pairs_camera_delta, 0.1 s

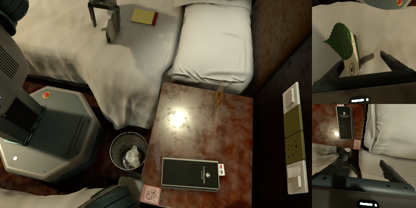R -63 273 539, -1 43 90, -21 88 -43, 128. L -276 -435 1209, -5 58 81, -98 -18 7, 128. Camera 904, 1 -43 -90

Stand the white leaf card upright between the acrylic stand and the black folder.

R: position x=+0 y=+0 z=+0 rotation rx=+0.0 ry=+0.1 rz=+0.0 | L: position x=+15 y=+3 z=-8 rotation rx=-10.7 ry=-2.1 rz=+0.9 grip=-5
